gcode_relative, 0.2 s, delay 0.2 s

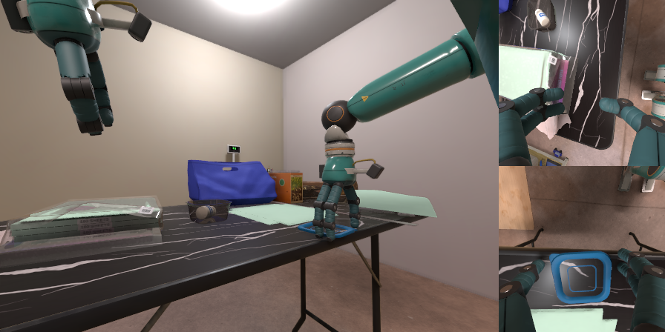R 415 -459 15, -1 1 -100, -9 100 1, 110, tips 0 -65 145, 12 61 147, -12 62 147. L 472 -37 180, 33 -24 -91, -94 -1 -33, 46, tips 0 32 130, 12 -31 131, -12 -31 131. Camera 157 -50 126, 83 -56 4, -56 -83 0

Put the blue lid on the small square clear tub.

T1 G91 G1 X11.6 Y-0.1 Z0.1 A0.0 B0.0 C0.0 S107.6
T1 M100 (thumb) 0.0 1.0 0.0
T2 G91 G1 X0.0 Y0.0 Z0.0 A0.0 B0.0 C0.0 S45.8
